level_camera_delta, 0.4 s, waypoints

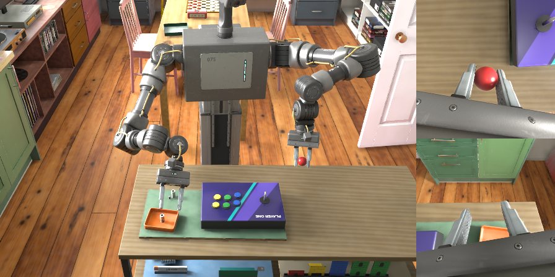R -132 1011 979, -7 59 -80, -97 -23 -8, 50. L 346 984 1169, 1 95 -31, -95 10 30, 33. Base. Camera 1149, 0 60 80, 100 0 0

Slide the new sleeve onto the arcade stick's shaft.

R580477525502477485500 L500500500500500500467 B500500500
